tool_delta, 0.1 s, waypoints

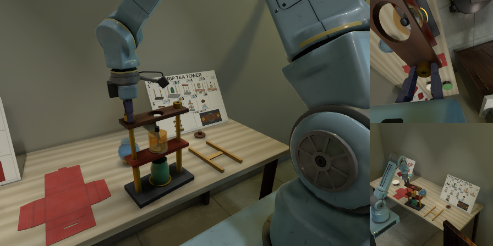R -144 204 509, 0 100 0, 39 0 -92, 27. Camera 477, 0 40 92, 100 1 0

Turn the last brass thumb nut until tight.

R494498500500500556474
